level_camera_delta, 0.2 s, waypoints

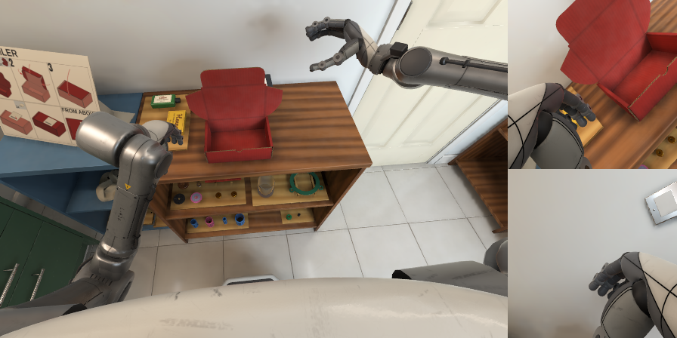R 150 318 562, -93 35 11, -4 -39 92, 82, tips 11 2 134, 25 99 135, 6 101 135, -11 101 131. L -227 502 363, -4 100 3, -12 3 -99, 83, tips 11 -2 134, 25 -100 135, 6 -101 135, -11 -101 131. Base. Camera 637, 0 85 53, 100 0 0

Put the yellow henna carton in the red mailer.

R499506503505494488483t502510500i500492500m500490500r500493500 L473507552506529504485t500491501i500504501m500504500r500502500 B500500500
